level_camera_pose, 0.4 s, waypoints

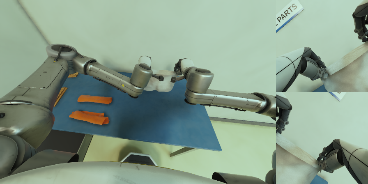R 243 359 463, 6 85 52, 10 -53 84, 0, tips 19 51 131, 27 61 135, 7 59 135, -11 54 132. L 54 360 486, 7 85 52, -9 52 -85, 0, tips 19 -51 132, 24 -61 137, 6 -58 135, -11 -52 131. Base. Head 6 50. Camera 739, 0 77 64, 100 0 0
R561590366506585552510447584000t500500500i500500500m500500500r500500500 L514590371507585552491552415000t500500500i500500500m500500500r500500500 B500500500 E500500

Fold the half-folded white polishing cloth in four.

R562589372506586551510448585000t503525486i495481491m499491495 L514590378507586551491551414000t503473485i497524489m499509495
